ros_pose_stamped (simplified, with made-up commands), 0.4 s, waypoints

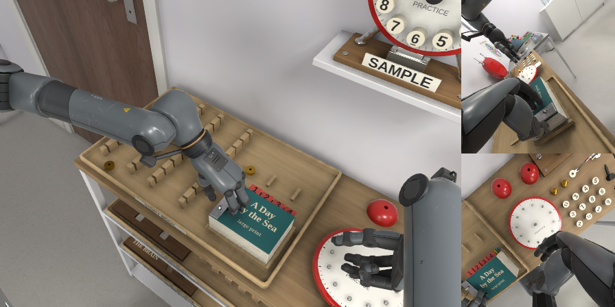R 534 -314 168, -28 81 -52, 16 -50 -85, 45, tips 17 16 123, 26 78 125, 6 78 124, -13 40 66. L 500 -59 95, 8 -4 -100, -13 99 -5, 36, tips 17 -19 123, 26 -72 125, 6 -72 124, -13 -40 66. Base. Camera 193 -340 727, 50 43 -75, 67 -74 2
right_pose: {position: {x: 0.5337, y: -0.3139, z: 0.1678}, orientation: {x: -0.861, y: -0.139, z: 0.082, w: 0.482}}
right_gripper: {position: 0.0449}
right_thumb: {thumb_x: 0.0167, thumb_y: 0.0163, thumb_z: 0.1232}
right_index: {index_x: 0.0264, index_y: 0.0778, index_z: 0.1247}
right_middle: {middle_x: 0.0056, middle_y: 0.0776, middle_z: 0.1243}
right_ring: {ring_x: -0.0131, ring_y: 0.0404, ring_z: 0.0664}
left_pose: {position: {x: 0.4999, y: -0.0591, z: 0.0952}, orientation: {x: -0.066, y: 0.997, z: -0.025, w: 0.039}}
left_gripper: {position: 0.0364}
left_thumb: {thumb_x: 0.0172, thumb_y: -0.0193, thumb_z: 0.1234}
left_index: {index_x: 0.0258, index_y: -0.0723, index_z: 0.1249}
left_middle: {middle_x: 0.0056, middle_y: -0.0721, middle_z: 0.1245}
left_ring: {ring_x: -0.0131, ring_y: -0.0400, ring_z: 0.0663}
base: {forward: 0.0000, left: 0.0000, turn_left: 0.000}

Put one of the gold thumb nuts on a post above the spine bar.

right_pose: {position: {x: 0.5337, y: -0.3140, z: 0.1678}, orientation: {x: -0.861, y: -0.140, z: 0.082, w: 0.482}}
right_gripper: {position: 0.0450}
right_thumb: {thumb_x: 0.0168, thumb_y: 0.0161, thumb_z: 0.1232}
right_index: {index_x: 0.0261, index_y: 0.0779, index_z: 0.1246}
right_middle: {middle_x: 0.0056, middle_y: 0.0777, middle_z: 0.1243}
right_ring: {ring_x: -0.0132, ring_y: 0.0404, ring_z: 0.0665}
left_pose: {position: {x: 0.5103, y: -0.0562, z: 0.1209}, orientation: {x: -0.096, y: 0.994, z: -0.024, w: 0.036}}
left_gripper: {position: 0.0348}
left_thumb: {thumb_x: 0.0171, thumb_y: -0.0210, thumb_z: 0.1234}
left_index: {index_x: 0.0261, index_y: -0.0721, index_z: 0.1250}
left_middle: {middle_x: 0.0056, middle_y: -0.0715, middle_z: 0.1242}
left_ring: {ring_x: -0.0134, ring_y: -0.0401, ring_z: 0.0657}
base: {forward: 0.0002, left: 0.0000, turn_left: 0.000}
